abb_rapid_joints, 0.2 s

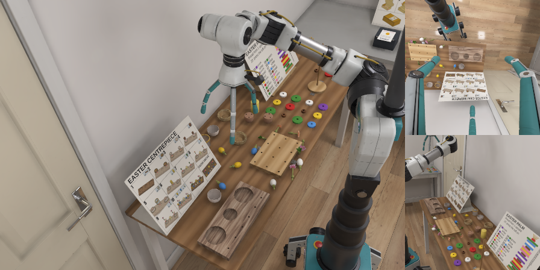R joints 114 10 -71 77 -74 110 -150, 449 102 564, 8 11 -99, 71 69 13, 175, tips 0 -96 200, 83 48 200, -83 48 200. Torso joints 401. Base. Camera 242 959 1388, 24 -67 -70, -97 -24 -10
MoveAbsJ [113.7,10.4,-70.7,77.1,-74.2,109.5,-150.4], vmax, fine, tool0;
g_MoveTo 174.9;
Set_thumb [0.0,-96.2,199.6];
Set_index [83.2,48.0,199.6];
Set_middle [-83.2,48.0,199.6];
Set_torso [400.9];
Set_base [0.0,0.0,0.0];

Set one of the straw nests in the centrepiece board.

MoveAbsJ [110.8,21.0,-73.6,80.4,-76.8,107.5,-141.5], vmax, fine, tool0;
Set_base [0.0,0.1,0.0];
